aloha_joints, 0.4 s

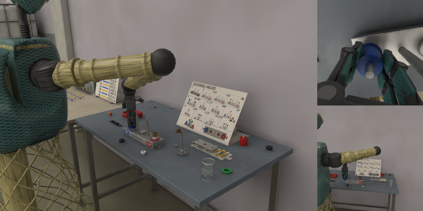R joints 104 53 56 134 -100 -68 109, 514 -191 72, 0 0 -100, -49 -87 0, 38. Torso joints 731. Base. Camera -377 -1515 668, 61 73 -30, 76 -65 -4
[1.811, 0.930, 0.982, 2.335, -1.750, -1.188, 1.909, 0.34, 0.731, 0.000, 0.000, 0.000]

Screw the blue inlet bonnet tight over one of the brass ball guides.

[1.777, 0.935, 1.022, 2.332, -1.742, -1.221, 2.702, 0.29, 0.731, 0.000, 0.000, 0.000]
